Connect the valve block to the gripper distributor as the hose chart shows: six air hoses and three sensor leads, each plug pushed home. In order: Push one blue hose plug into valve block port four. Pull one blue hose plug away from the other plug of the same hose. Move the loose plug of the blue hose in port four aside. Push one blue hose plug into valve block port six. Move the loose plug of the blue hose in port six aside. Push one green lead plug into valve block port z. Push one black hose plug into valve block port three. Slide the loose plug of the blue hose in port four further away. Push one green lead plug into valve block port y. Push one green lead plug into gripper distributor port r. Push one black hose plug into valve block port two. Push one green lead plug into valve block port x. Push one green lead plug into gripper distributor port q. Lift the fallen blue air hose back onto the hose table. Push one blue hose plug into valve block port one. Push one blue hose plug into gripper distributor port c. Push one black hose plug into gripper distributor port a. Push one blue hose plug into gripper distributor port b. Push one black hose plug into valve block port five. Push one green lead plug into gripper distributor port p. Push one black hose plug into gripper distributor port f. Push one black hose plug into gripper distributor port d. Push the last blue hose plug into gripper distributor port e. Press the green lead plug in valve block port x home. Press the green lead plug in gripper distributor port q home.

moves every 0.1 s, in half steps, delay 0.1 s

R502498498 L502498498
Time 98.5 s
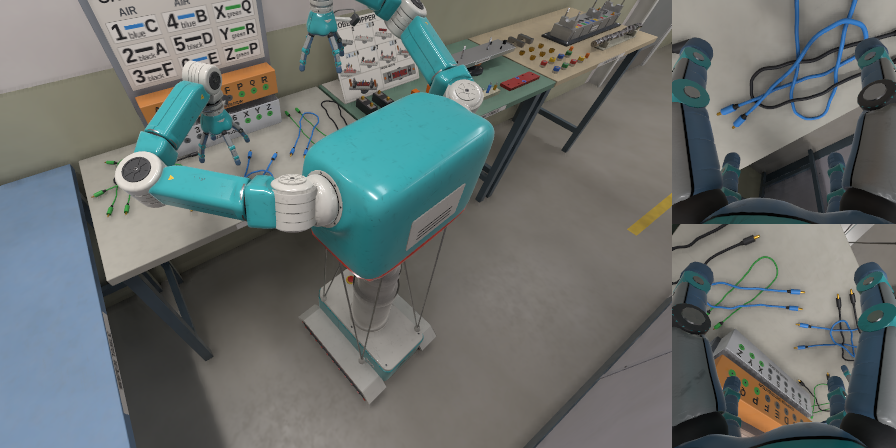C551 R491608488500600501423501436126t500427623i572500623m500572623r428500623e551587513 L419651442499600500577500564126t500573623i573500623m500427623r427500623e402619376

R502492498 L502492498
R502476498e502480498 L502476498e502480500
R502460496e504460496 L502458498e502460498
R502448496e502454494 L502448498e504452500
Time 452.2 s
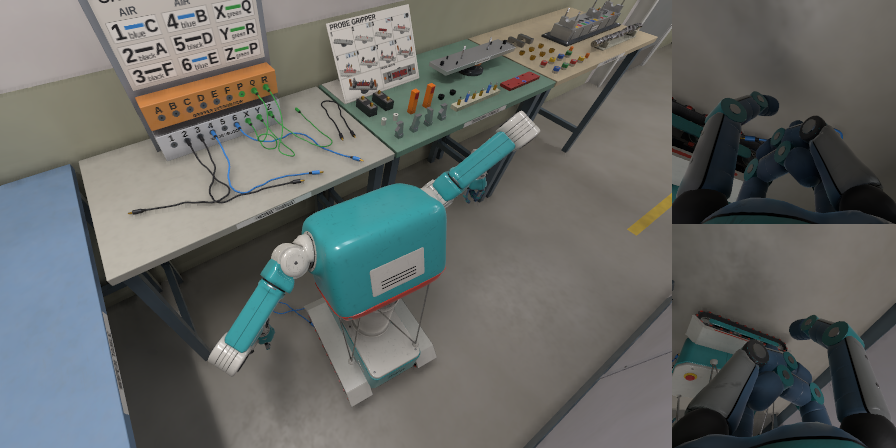C551 R654762493510597480527478406000t500518595i515500623m500484567r485500623e641650462 L429848370500600500404500472000t500482595i515500623m500516567r485500623e427741323

R500508498498500500500e498510506 L500506500e523516492
Le516510495
hold
hold
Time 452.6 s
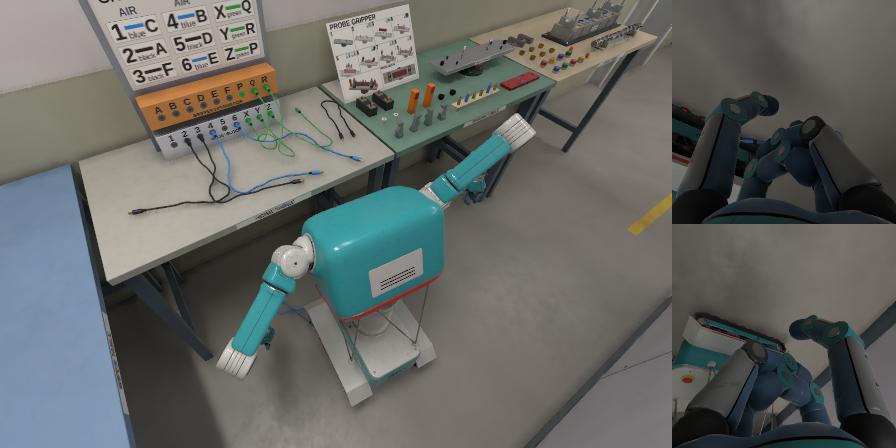C551 R654764493510597479527477406000t500518595i515500623m500484566r485500623e641651463 L429850370500600500404500472000t500482595i515500623m500516567r485500623e431743321

hold
R502504500e506508500 L502504500e533518491
R502518500498500498500e513528493 L502516498e587550479
R500534500496500498500e504540506 L504530496e615572483
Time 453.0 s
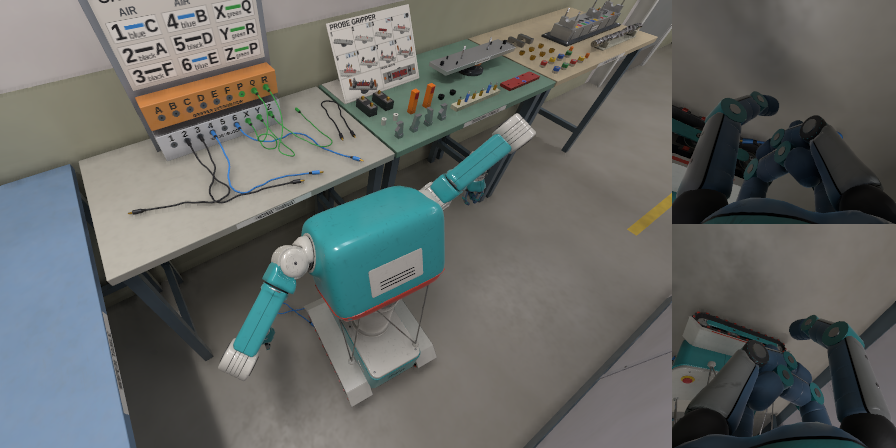C551 R654765493511597479527477406000t500518595i515500623m500484567r485500623e643653462 L429851370500600500404500472000t500482595i515500623m500516566r485500623e440748319

R500540498494500498500e491540519 L502534498e610576497
R502530498494500496500e489528519 L498526502e595566511
R502512498 L498510504e575546514
Le541522511
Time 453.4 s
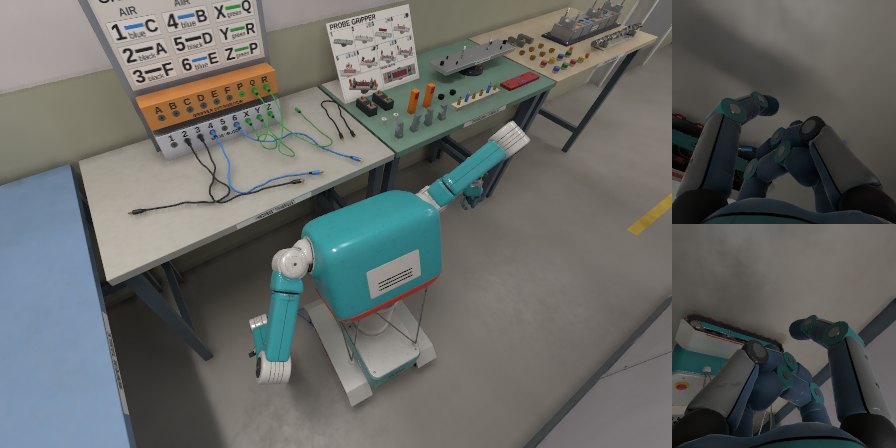C551 R654772493512596475526473407000t500518595i515500623m500484567r485500623e641659465 L429857370500600500404500472000t500482595i515500623m500516567r485500623e457759320

hold
R500500500
hold
L500500504
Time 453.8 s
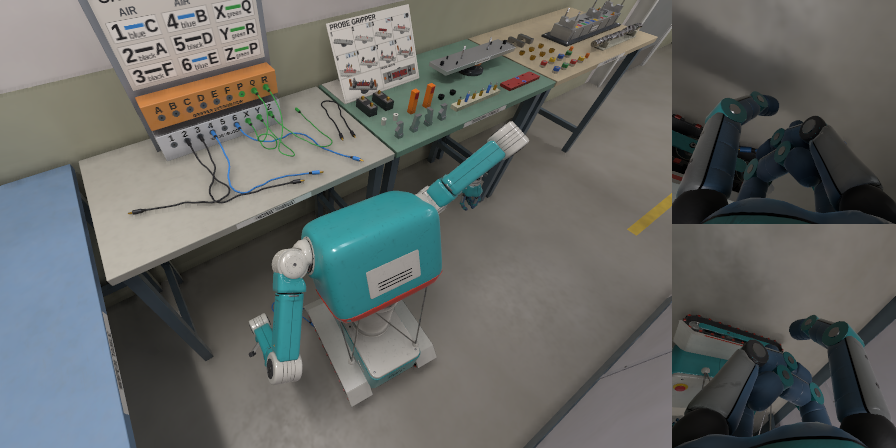C551 R654772492513596475526472407000t500518595i515500623m500484567r485500623e641659465 L429857370500600500404500472000t500482595i515500623m500516567r485500623e462762321

L503504518502500498500
L509508535502500496500
L512512557502500494500
L516518575503500492500
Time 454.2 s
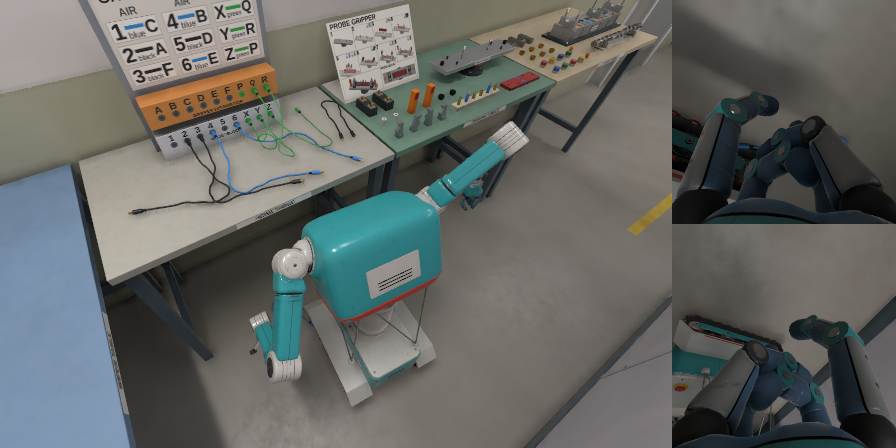C551 R654772492513596475526472408000t500518595i515500623m500484567r485500623e641659465 L430858374501600500404501472000t500482595i515500623m500516567r485500623e461765323

L521522585503500490500
L521522589503498490500
L519520589503498490500
L519522585503500490500
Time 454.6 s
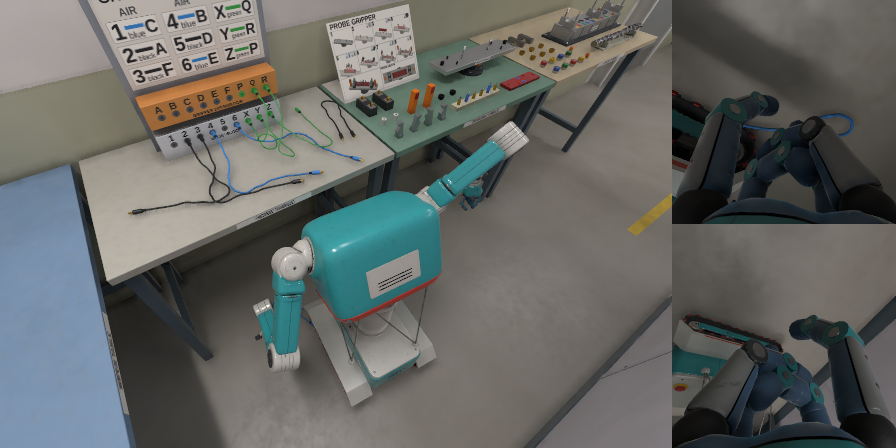C551 R654772492513596475526472408000t500518595i515500623m500484566r485500623e641660465 L434863392508600503405509471000t500482595i515500623m500516567r485500623e459776334

L518526581503500490500
L516530575503500492500
L513534563
L510540553502500498500
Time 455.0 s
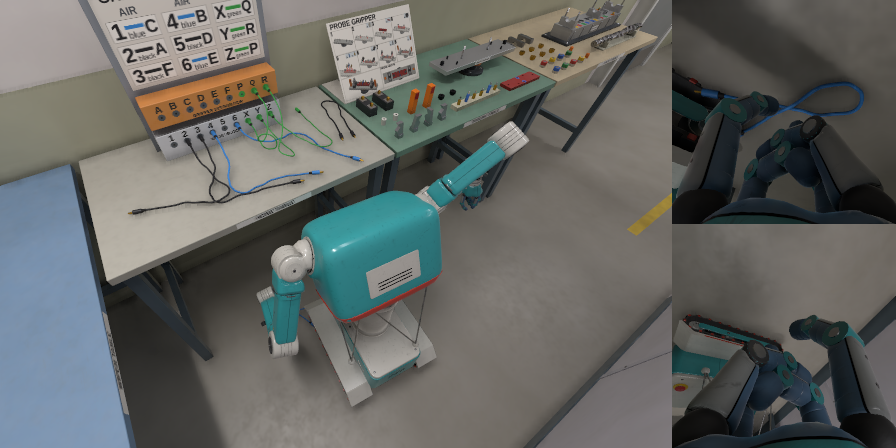C551 R654772492513596475526472408000t500518595i515500623m500484567r485500623e641660465 L437869410515599505406516471000t500482595i515500623m500516567r485500623e456785348

L507544544
L505544534
L506536524500500500500
L503524516
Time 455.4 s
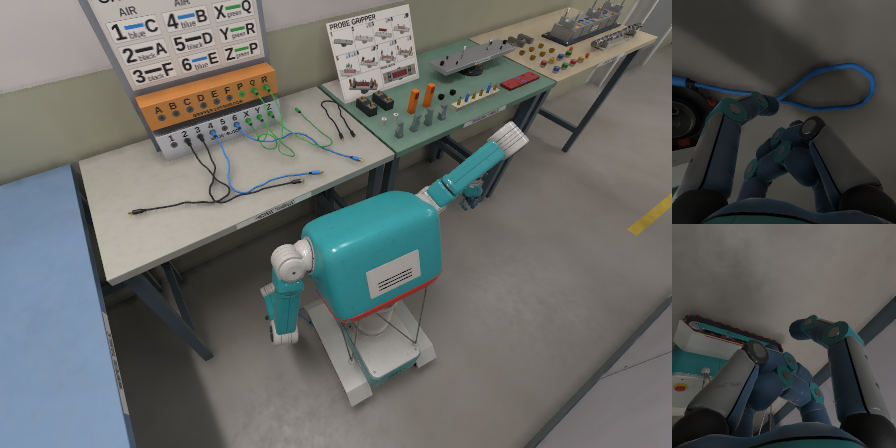C551 R654772493513596475526472408000t500518595i515500623m500484567r485500623e641660465 L439879420516598506406517471000t500482595i515500623m500516567r485500623e455790359

L500510506
hold
hold
hold
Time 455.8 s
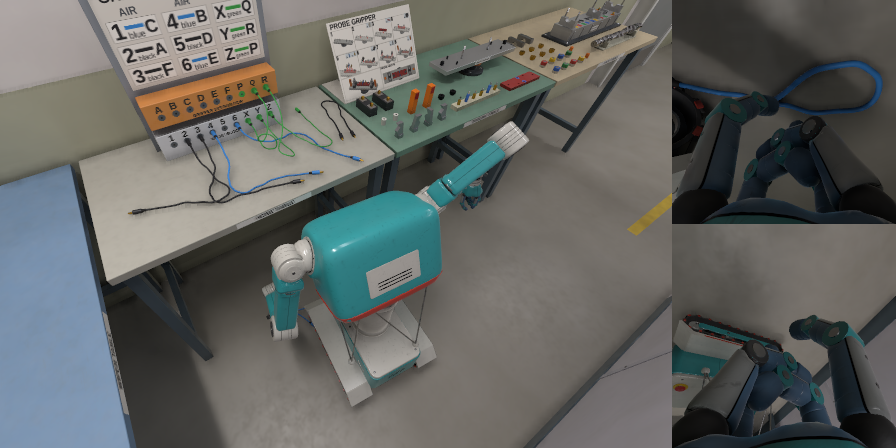C551 R654772493513596475526472408000t500518595i515500623m500484567r485500623e641660465 L439883422517598506406517471000t500482595i515500623m500516567r485500623e455791363

L500506502498496502500
L500518506498492502500
L500526506498492504500
L500530504498492504500e496506522
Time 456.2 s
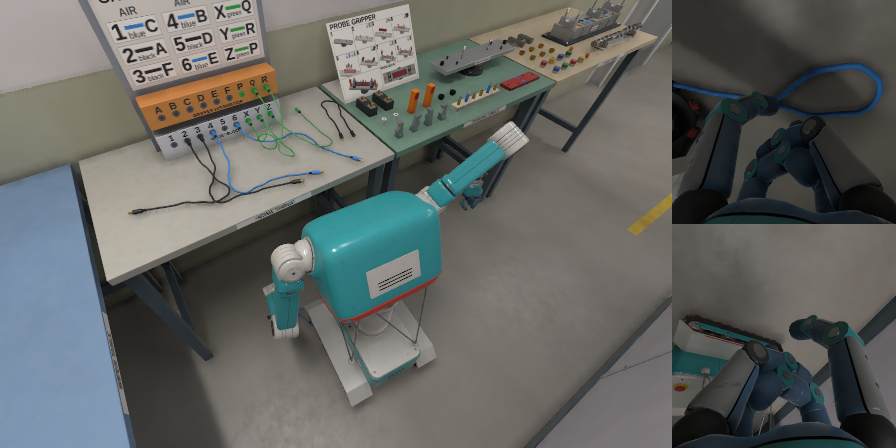C551 R654772493513596475526472408000t500518595i515500623m500484567r485500623e641660466 L439885422516599505407516468000t500482595i515500623m500516567r485500623e455792365

L500528504e485504519
L500522500498498502500e485502513
R500498500 L500510500
hold
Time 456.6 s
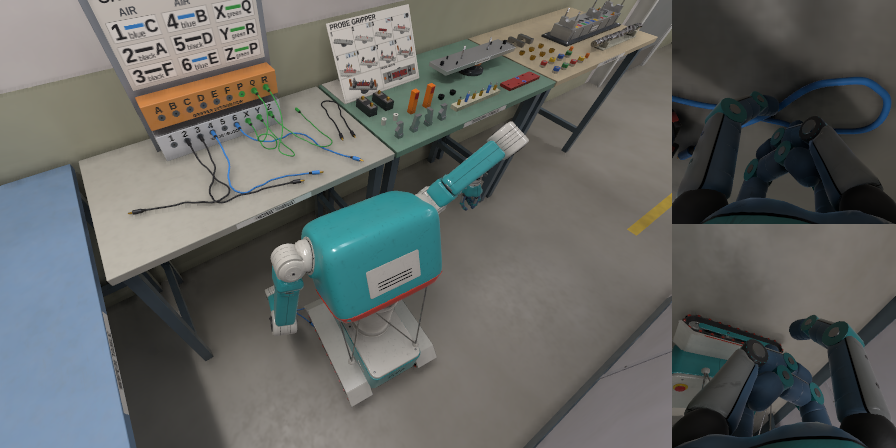C551 R654772493513596475526472408000t500518595i515500623m500484566r485500623e641660465 L439891423513599505408514464000t500482595i515500623m500516567r485500623e453793369

hold
hold
L500498500
L500502500
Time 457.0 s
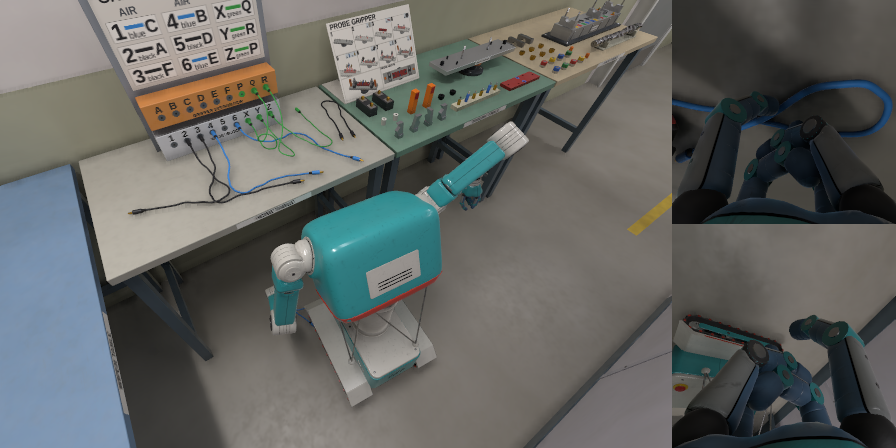C551 R654772493513596475526472408000t500518595i515500623m500484567r485500623e641660466 L439892423513599504408514464000t500482595i515500623m500516567r485500623e453793369

L500508500
L502510500
L502508500502500500500
L500508500
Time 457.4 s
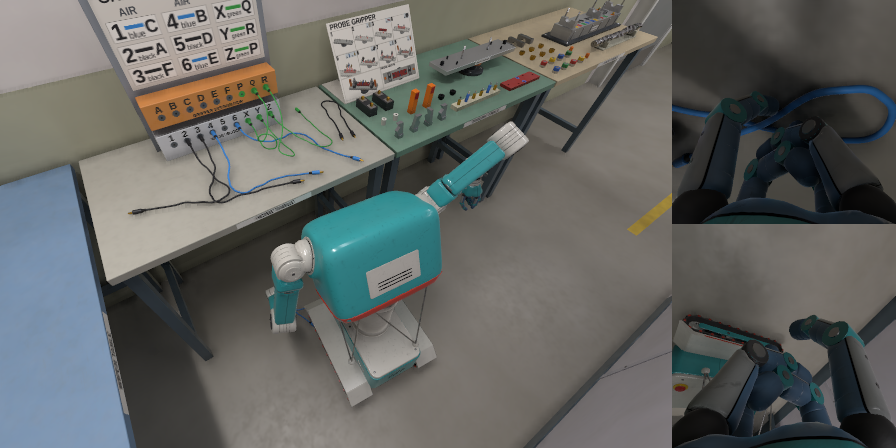C551 R654772493513596475526472408000t500518595i515500623m500484567r485500623e641660466 L439894423513599505408514464000t500482595i515500623m500516567r485500623e453793370

L500510500
L500508500
L500496500r500500501
L500496500
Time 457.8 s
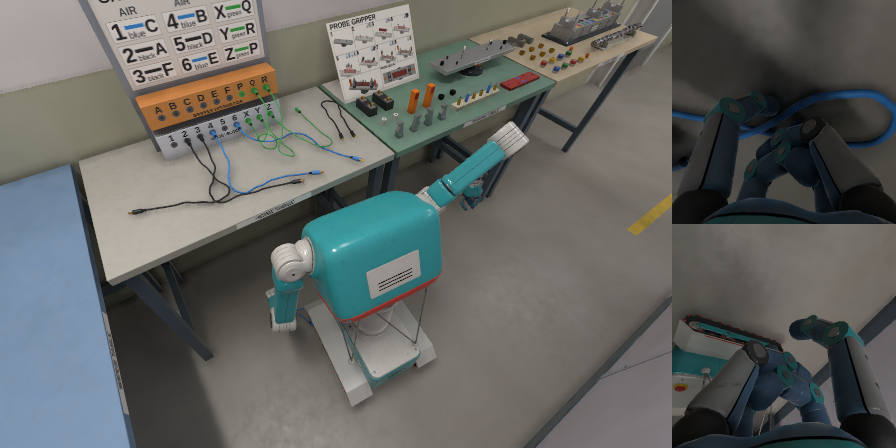C551 R654772493513596475526472408000t500518595i515500623m500484567r485500623e641660466 L439895423513599505408514464000t500482595i515500623m500516567r485500623e453793371

hold
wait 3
L500502500i499500499r500500499
L500504500
Lr499500499
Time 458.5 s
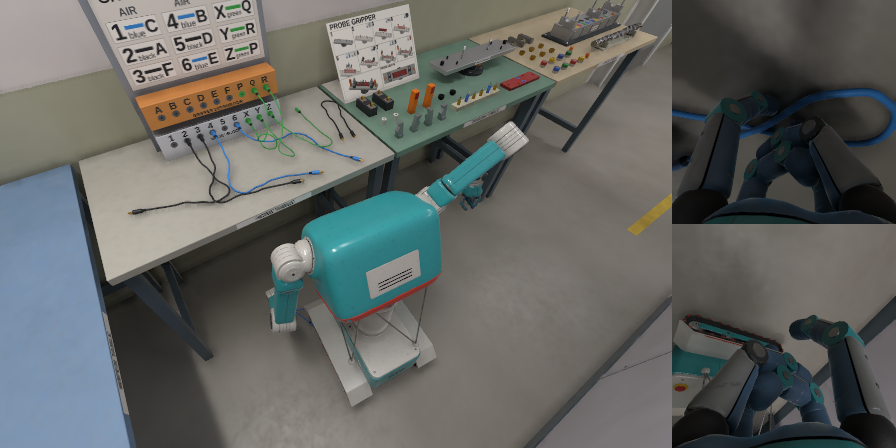C551 R654772493513596475526472408000t500518595i515500623m500484567r485500623e641660466 L439895423513599505408514464000t500482595i515500623m500516567r485500623e453793371

Li498500500r499500500
hold
Li498500501r500500502
Lr501500502
L500504500
L500508500
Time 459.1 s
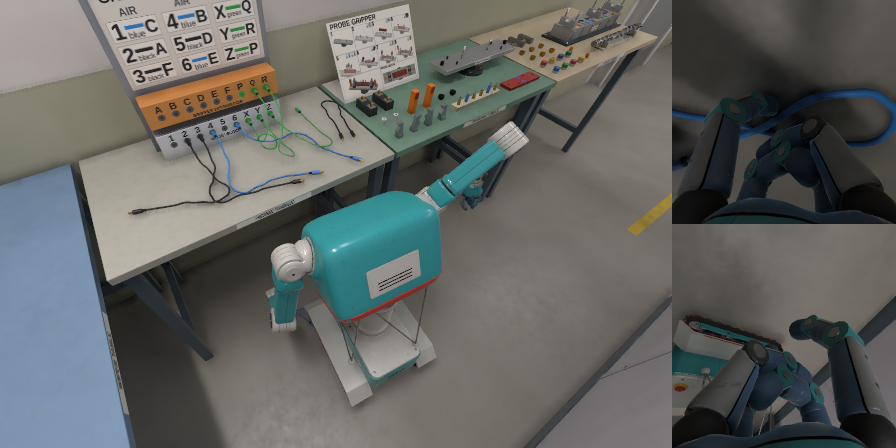C551 R654772493513596475526472408000t500518595i515500623m500484567r485500623e641660466 L439895423513599505408514464000t500482595i515500623m500516567r485500623e453793371

Li499500499r499500499
Lr498500499
hold
Li498500500r498500501
Li493500500r507500500
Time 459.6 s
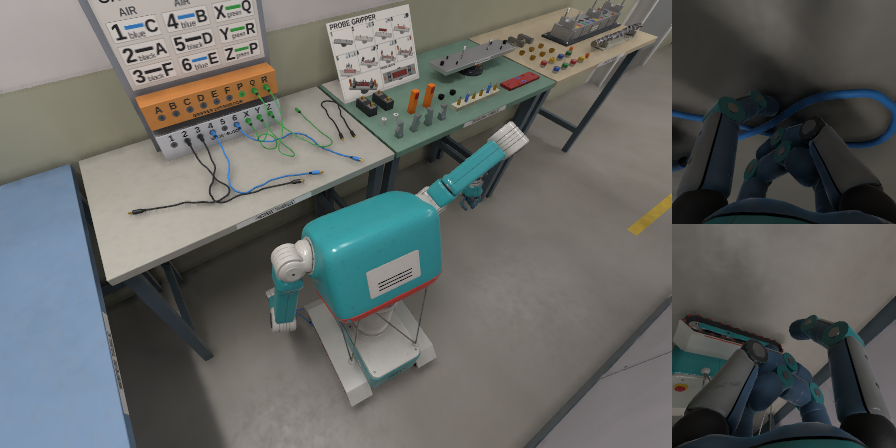C551 R654772493513596475526472408000t500518595i515500623m500484567r485500623e641660466 L439895423513599505408514464000t500482595i515500622m500516567r485500622e453793371

Li490500497r510500497
Li490500497r509500497
Li492500497r505500498
Li493500498r503500499
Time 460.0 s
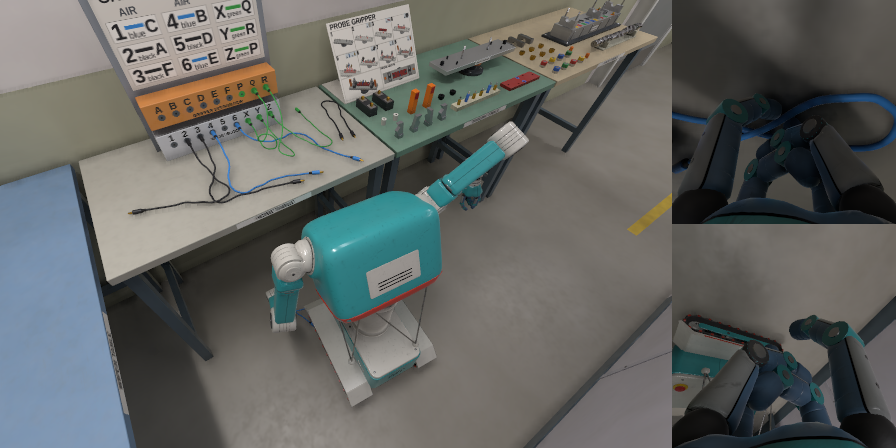C551 R654772493513596475526472408000t500518595i515500623m500484567r485500623e641660466 L439895422513599504408514464000t500482595i512500621m500516566r492500620e453793371

hold
hold
hold
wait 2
Li496500501r514500491
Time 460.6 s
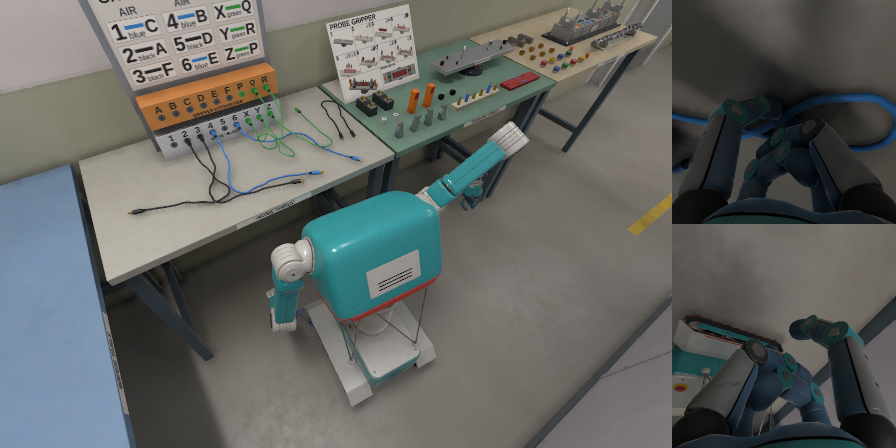C551 R654772493513596475526472408000t500518595i515500623m500484566r485500623e641660466 L439895422514599504408514464000t500482595i511500621m500516567r493500620e453793371

Li487500493
Li486500491r514500490
hold
hold
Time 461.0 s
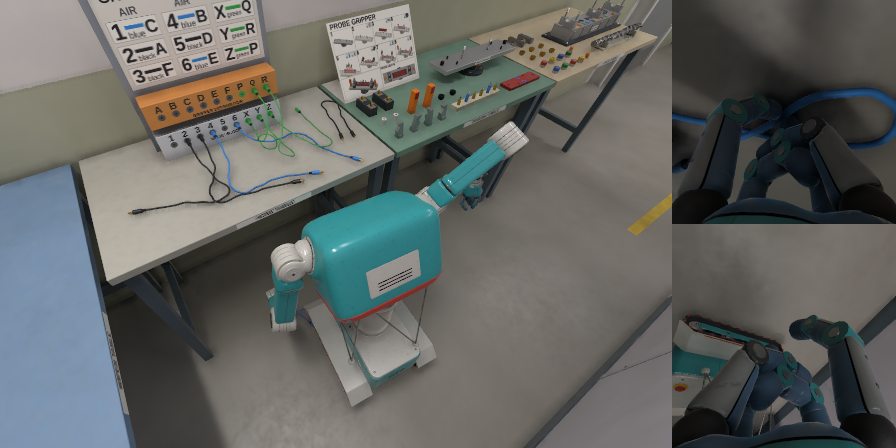C551 R654772493513596475526472408000t500518595i515500623m500484567r485500623e641660466 L439896422513599504408514464000t500482595i512500621m500516567r496500619e453793372

Lr513500490
hold
Li486500492
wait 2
L498496504
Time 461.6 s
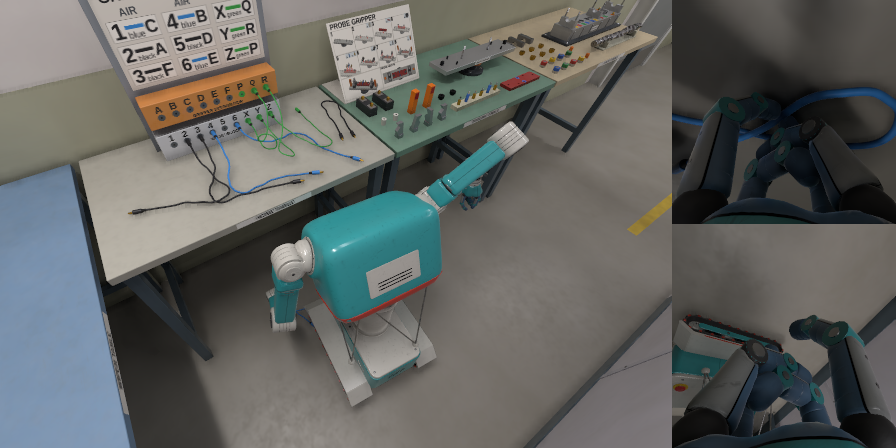C551 R654772493513596475526472408000t500518595i515500623m500484567r485500623e641660466 L439896422513599505408514464000t500482595i513500620m500516567r497500618e453793372

L498490504
L496480500
L494470498
L490464497
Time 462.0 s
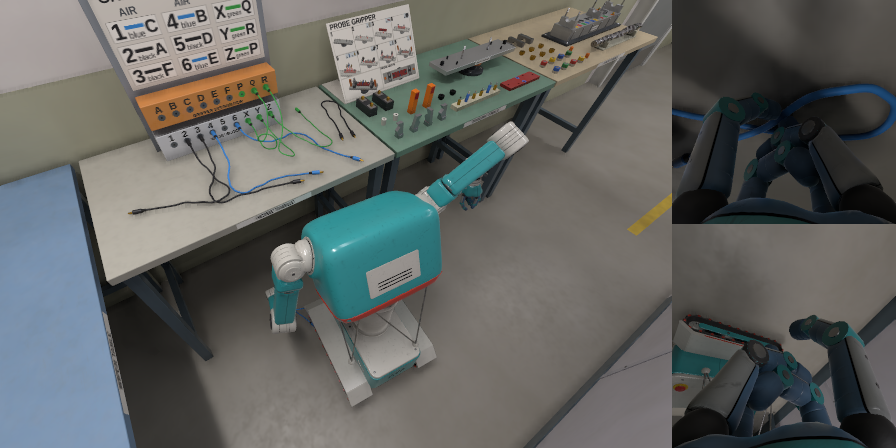C551 R654772493513596475526472408000t500518595i515500623m500484567r485500623e641660466 L438892423513599505408514464000t500482595i513500620m500516567r497500618e453793369

L482460497
L476456496
L472454496
L471454494
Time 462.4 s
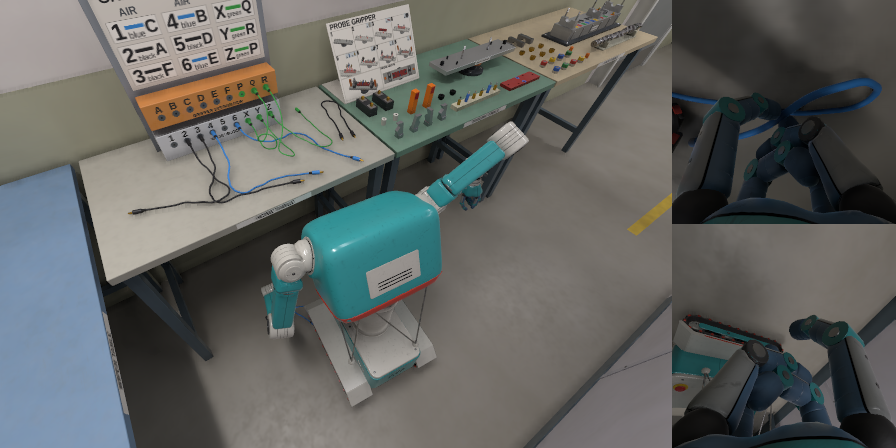C551 R654772493513596475526472408000t500518595i515500623m500484567r485500623e641660466 L435884422513599505408514464000t500482595i513500620m500516567r497500618e451791365

L471456494
L478466496
L486476497
L492486499
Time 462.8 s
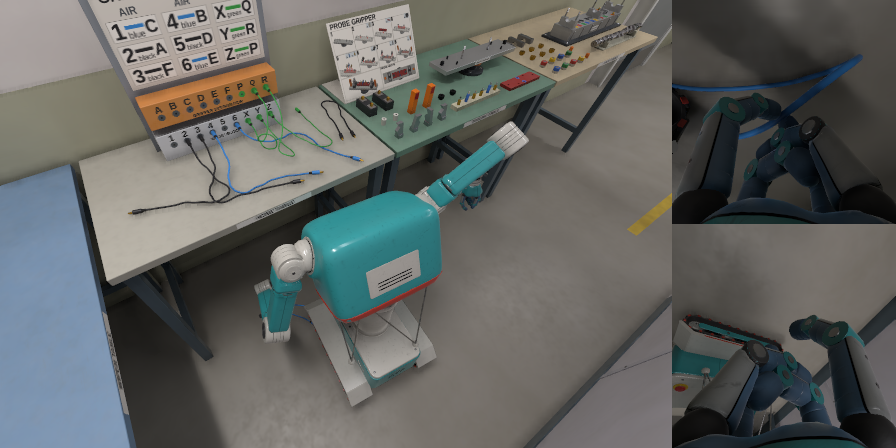C551 R654772493513596475526472408000t500518595i515500623m500484567r485500623e641660466 L429876421513599505408514464000t500482595i513500620m500516567r497500618e448789360

hold
hold
hold
hold
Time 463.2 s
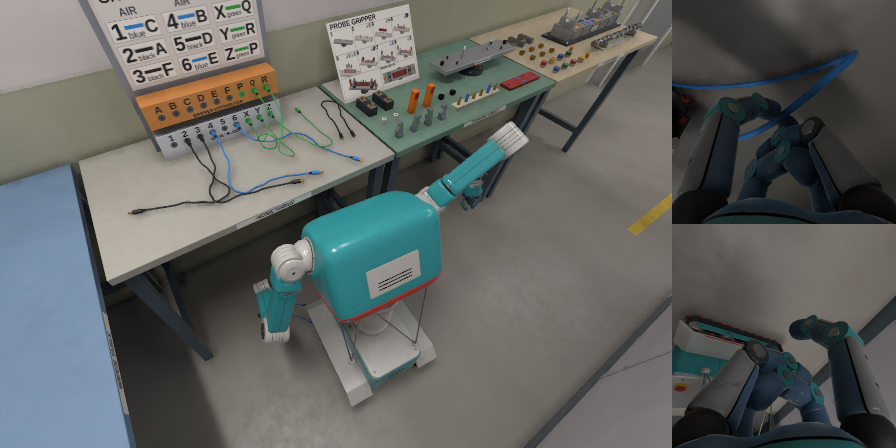C551 R654772493513596475526472408000t500518595i515500623m500484567r485500623e641660466 L429875421513599505408514464000t500482595i513500620m500516567r497500618e447789360

hold
hold
hold
hold
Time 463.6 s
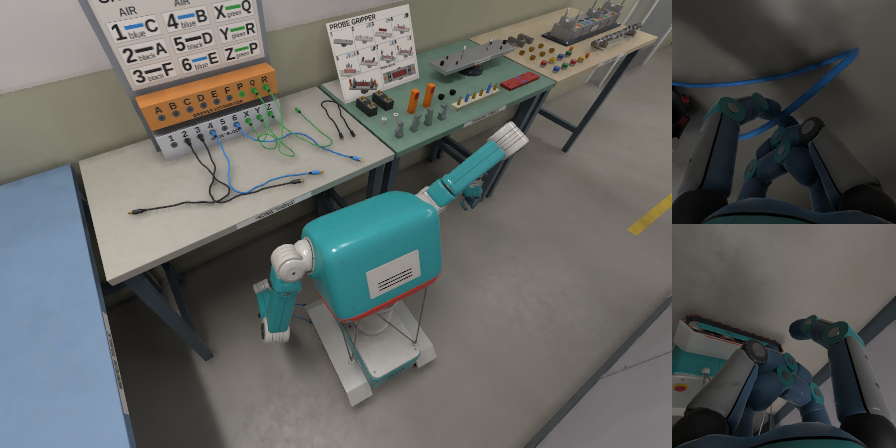C551 R654772493513596475526472408000t500518595i515500623m500484566r485500623e641660466 L429875421513599505408514464000t500482595i513500620m500516567r497500618e447789360

hold
hold
hold
hold
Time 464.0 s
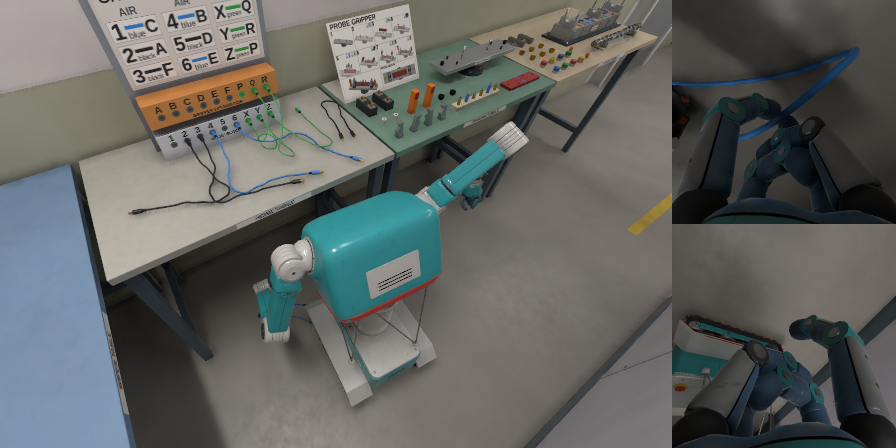C551 R654772493513596475526472408000t500518595i515500623m500484567r485500623e641660466 L429875421513599505408514464000t500482595i513500620m500516567r497500618e447789360

hold
Li493500500r509500494
Li486500491r513500490
Li486500491r513500490
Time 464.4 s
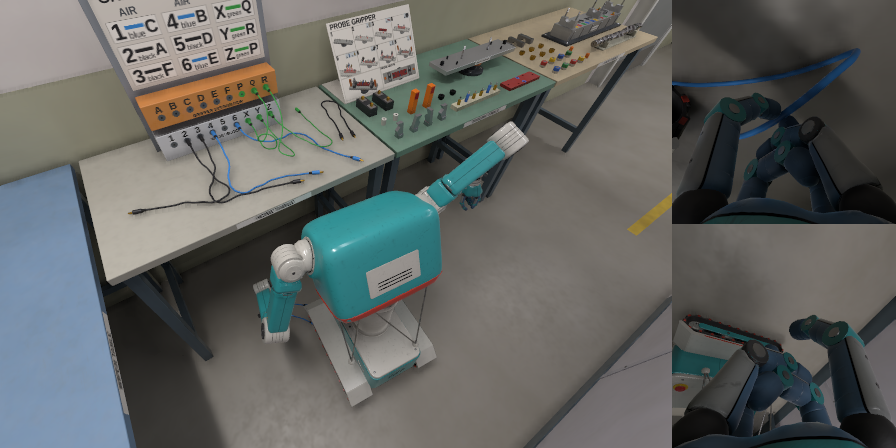C551 R654772493513596475526472408000t500518595i515500623m500484567r485500623e641660466 L429875421513599505408514464000t500482595i512500621m500516567r496500618e447789360

Li486500491r513500490
hold
hold
hold
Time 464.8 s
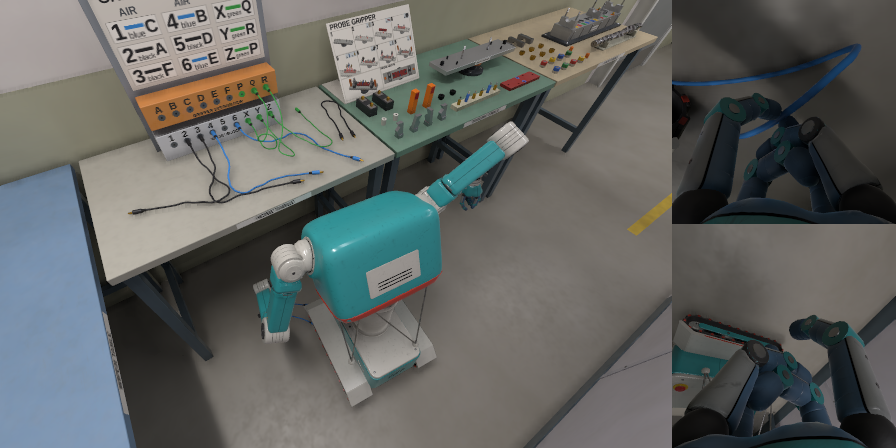C551 R654772493513596475526472408000t500518595i515500623m500484567r485500623e641660466 L429875421513599505408514464000t500482595i512500620m500516567r497500618e447789360

hold
hold
L484488503500502502500
L468476504500504502500
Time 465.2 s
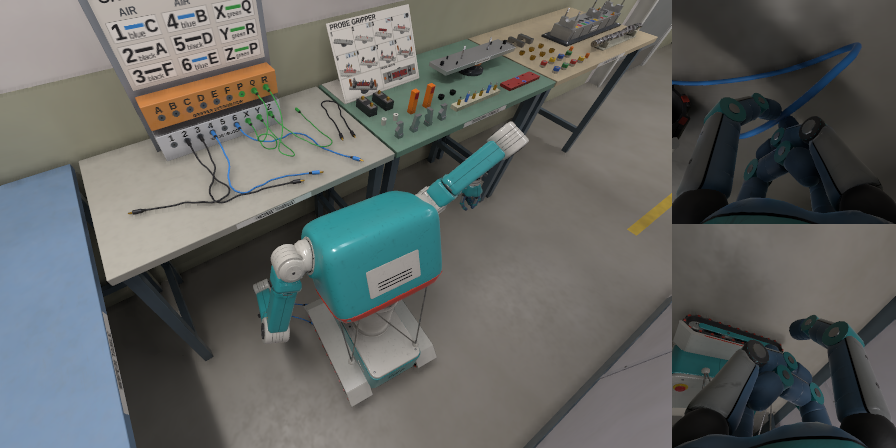C551 R654772493513596475526472408000t500518595i515500623m500484567r485500623e641660466 L427875421512599505407513465000t500482595i512500620m500516567r497500618e447789360

L450462508500506502500
L437454511500508502500
L429448514498510502500
L427446512498510502500
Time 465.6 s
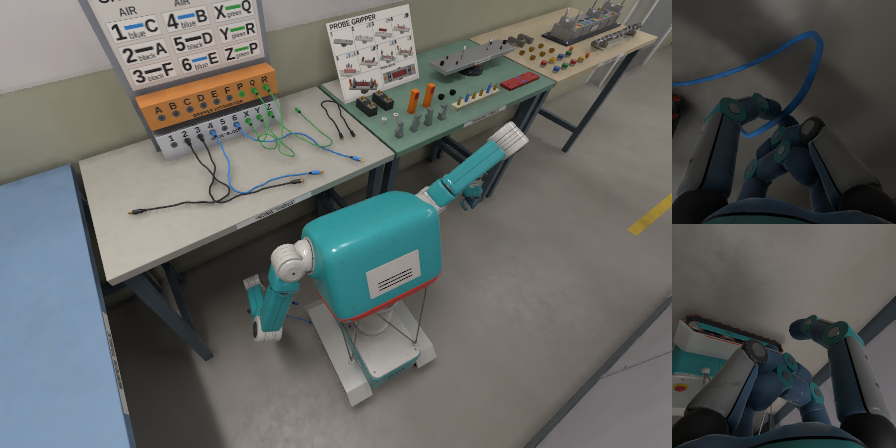C551 R654772493513596475526472408000t500518595i515500623m500484566r485500623e641660466 L416867423511599504406512469000t500482595i512500620m500516567r497500618e440787360

L427446512500510502500
L429448510500510504500
L430444501498512506500
L435440485498512506500
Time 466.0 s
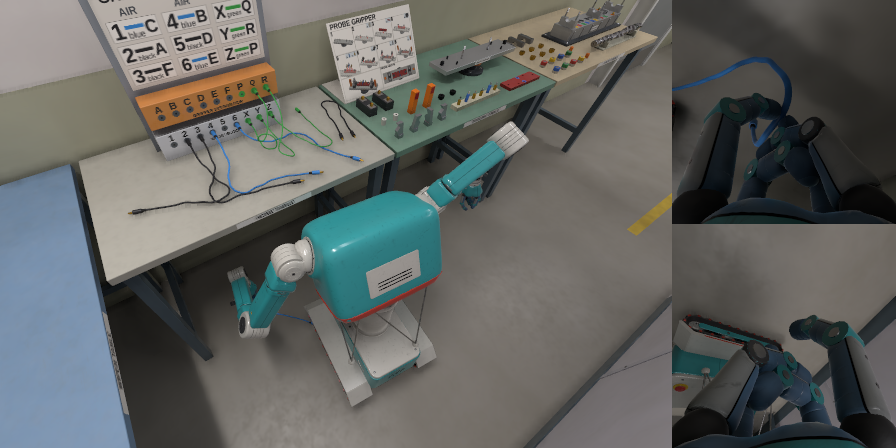C551 R654772493513596475526472408000t500518595i515500623m500484567r485500623e641660466 L399854425508600503403509478000t500482595i513500621m500516567r497500617e427781362

L453442462498512506500
L475448440499510508500i486500492r512500490e495468440
L496458424499508510500e514470425
L520474416499508508500i487500491r510500491
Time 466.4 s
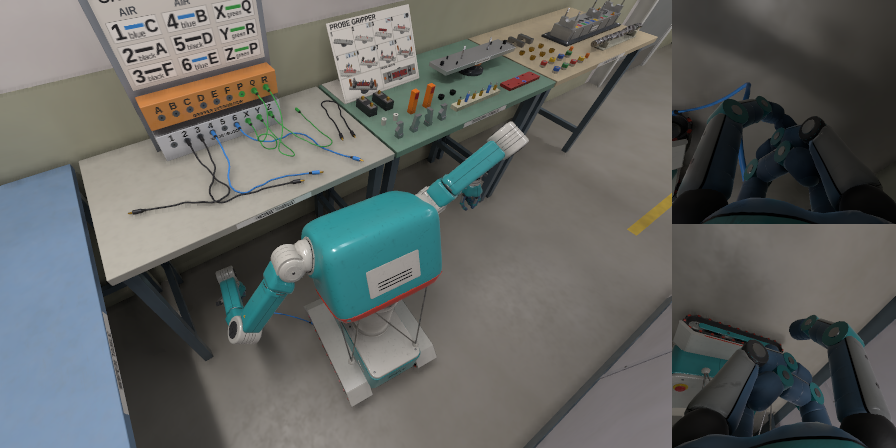C551 R654772493513596475526472408000t500518595i515500623m500484567r485500623e641660466 L393843413503600501401503486000t500482595i509500619m500516567r501500614e425774350

L538492415498506506500
L550502418r510500491
L560512423i487500491
L563518427
